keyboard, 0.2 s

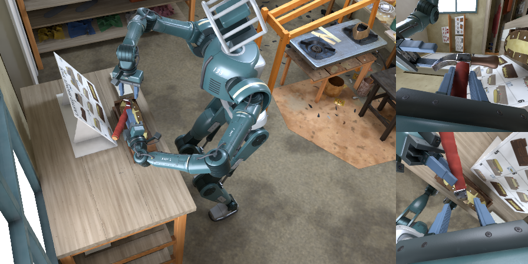R -202 1164 1156, -2 100 -1, -97 -2 22, 48. L -205 1237 1107, -37 -16 92, -26 96 6, 29. Base. Camera 1476, 5 77 64, 100 -7 0

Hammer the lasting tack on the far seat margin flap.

R> a1 f28 w1 k1 l1 L> x29
